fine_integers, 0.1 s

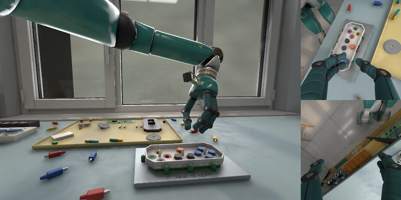R 347 -270 237, 0 0 -100, 0 100 0, 126, tips 0 -75 146, 12 74 147, -12 74 147. L 500 135 79, -50 7 -86, 48 85 -21, 23, tips 0 21 146, 12 -19 147, -12 -19 147. Base. Head 34 6. Camera 163 52 182, 82 56 -10, 56 -83 0
34668,-26964,23666,-8,31396,-20,12610,0,-7489,14559,1152,7362,14674,-1151,7363,14674,49962,13486,7909,-7283,-25094,952,2274,0,2057,14594,1151,-1930,14655,-1151,-1925,14682,0,0,0,5984,993

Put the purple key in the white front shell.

34665,-26977,23687,-5,31395,-8,12610,0,-7487,14559,1151,7360,14675,-1152,7360,14675,51746,15192,8010,-11208,-23570,-194,2246,0,2059,14589,1152,-1886,14729,-1151,-1933,14678,-6,3,1,5980,996
